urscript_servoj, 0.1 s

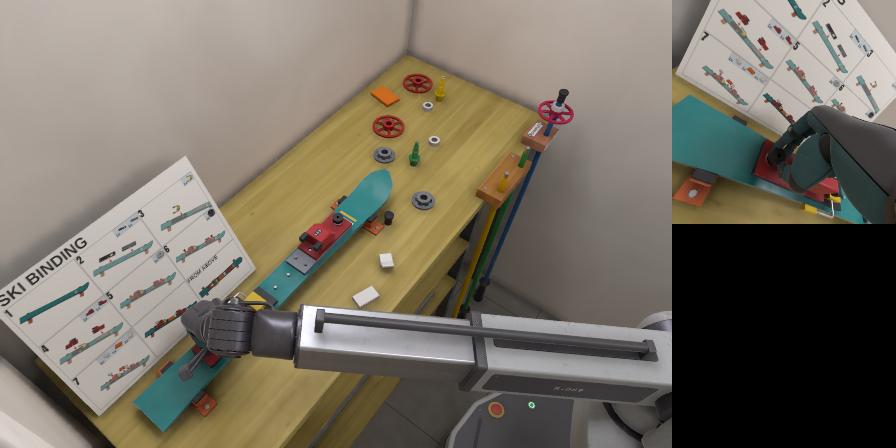R joints -18 96 243 -27 -70 49, 840 184 77, 1 0 -100, 89 -46 0, 9, tips 6 35 120, 24 60 122, 7 57 121, -8 28 66, -16 30 57. Torso joints 550. Base. Camera 456 515 1019, 21 -58 -79, -94 -35 0
servoj([-0.3120, 1.6768, 0.243, -0.4724, -1.2221, 0.8477])
rq_move(231)
set_thumb([0.006, 0.035, 0.120])
set_index([0.024, 0.060, 0.122])
set_middle([0.007, 0.057, 0.121])
set_ring([-0.008, 0.028, 0.066])
set_little([-0.016, 0.030, 0.057])
set_torso([0.550])
set_base([0.000, 0.000, 0.0000])

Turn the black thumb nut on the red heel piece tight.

servoj([-0.3373, 1.6759, 0.261, -0.5551, -1.3395, 1.0477])
rq_move(255)
set_thumb([0.019, 0.066, 0.105])
set_index([0.020, 0.042, 0.116])
set_middle([0.005, 0.042, 0.114])
set_ring([-0.008, 0.028, 0.063])
set_little([-0.017, 0.031, 0.057])
set_base([0.000, 0.000, -0.0001])
